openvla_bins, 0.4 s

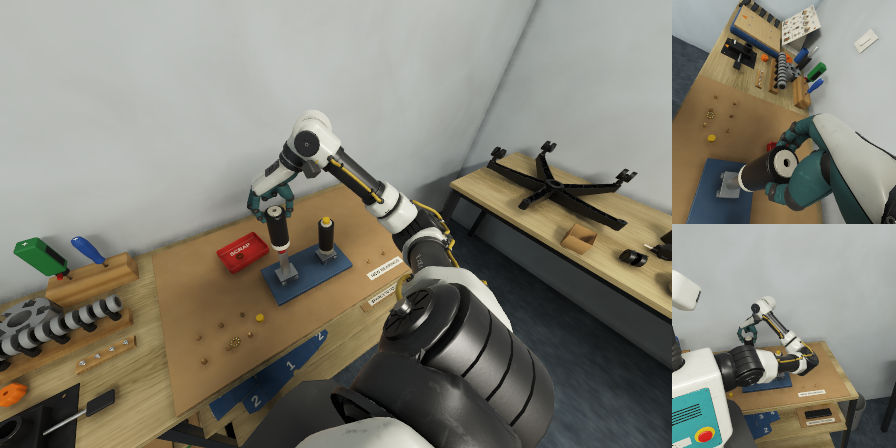R -151 -24 588, -3 72 70, -98 13 -18, 42, tips 15 17 125, 24 74 125, 7 74 125, -10 43 56, -22 42 51. Base. Head -51 42. Camera 701, 3 -72 -70

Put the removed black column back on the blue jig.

128 132 132 128 128 128 73 128 128 128 128 128 128 128 128 128 128 128 128 128 128 128 128 128 128 128 128
